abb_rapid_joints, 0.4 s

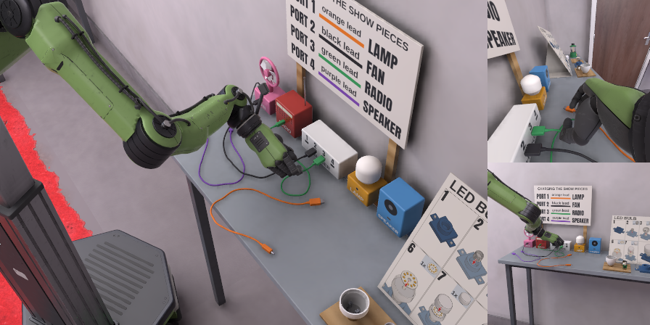R joints -24 55 95 -90 163, 278 -629 64, 35 -51 -79, -73 -68 11, 12, tips 17 28 106, 17 67 107, 7 43 75, -10 40 66. Torso joints 823. Base. Camera -564 -1065 1127, 55 39 -74, 50 -86 -8
MoveAbsJ [-23.9,54.8,95.0,-90.3,163.0], vmax, fine, tool0;
g_MoveTo 12.4;
Set_thumb [16.9,27.6,106.0];
Set_index [17.4,66.8,107.5];
Set_middle [6.6,43.3,74.6];
Set_ring [-10.1,40.3,66.0];
Set_torso [823.0];
Set_base [0.0,0.0,0.0];

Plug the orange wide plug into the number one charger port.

MoveAbsJ [-24.1,54.9,95.0,-90.2,163.2], vmax, fine, tool0;
g_MoveTo 12.2;
Set_thumb [16.9,27.4,106.1];
Set_index [16.7,66.3,107.5];
Set_middle [6.6,43.3,74.7];
Set_ring [-10.1,40.2,66.1];
Set_base [0.0,0.0,-1.9];
